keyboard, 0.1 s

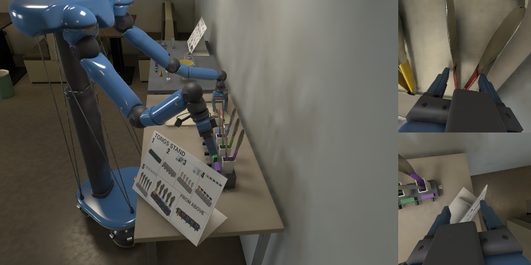R 73 661 829, 36 91 -22, 6 -26 -96, 71. L 176 959 1613, 3 97 -23, 99 -1 11, 70. Base. Camera 992, 2 58 81, 100 -4 0

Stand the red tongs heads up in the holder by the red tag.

L> f2
